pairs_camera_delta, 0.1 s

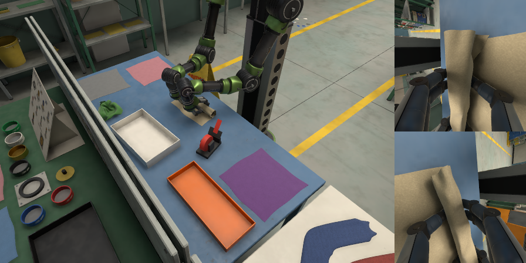R -38 -206 1464, 60 9 79, 54 -78 -32, 13, tips 0 -21 146, 12 7 148, -12 11 147. L 39 -134 1396, 60 9 79, -51 81 29, 18, tips 0 18 144, 12 -17 146, -12 -17 146. Base. Camera 944, -3 -69 -72

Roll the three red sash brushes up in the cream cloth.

R: position x=+0 y=+0 z=+0 grip=-13 thumb thumb_x=+0 thumb_y=+10 thumb_z=-3 index index_x=+0 index_y=-9 index_z=-4 middle middle_x=+0 middle_y=-6 middle_z=-2 | L: position x=+0 y=+0 z=+0 grip=-14 thumb thumb_x=+0 thumb_y=-6 thumb_z=-2 index index_x=+0 index_y=+6 index_z=-2 middle middle_x=+0 middle_y=+3 middle_z=-1 | base forward=+0 left=+0 turn_left=+0.0
